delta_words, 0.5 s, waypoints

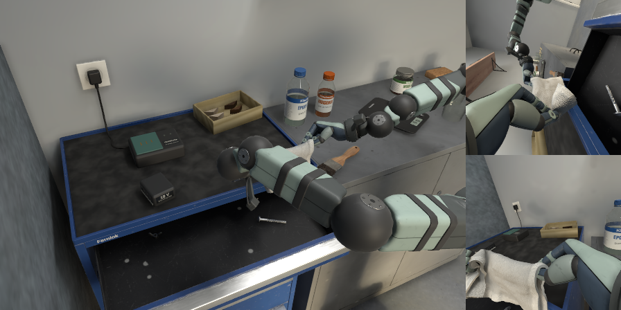R 200 598 821, -77 48 -42, -51 -5 86, 0, tips 12 31 105, 14 42 105, 5 38 53, -8 36 47. L 75 601 707, -9 84 54, -85 22 -48, 0, tips 21 -29 104, 14 -42 105, 6 -37 53, -9 -36 47. Camera 806, 0 61 79, 100 0 0

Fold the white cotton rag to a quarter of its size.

R left 28 down 24 away 44 tipaway 4 cw 5 tipright 2 open 1t504532483i507468479m500500500r500499501 L left 21 down 17 away 35 tipaway 0t496471485i506530480m500500500r500500500
